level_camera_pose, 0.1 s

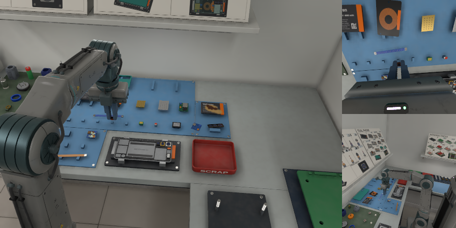R -170 630 677, 0 100 0, 100 0 -7, 9. Base. Camera 666, 2 67 74, 100 -3 0
R457657419500600500600500493009 B500500500

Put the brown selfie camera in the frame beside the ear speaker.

R461655417500600500600500493008
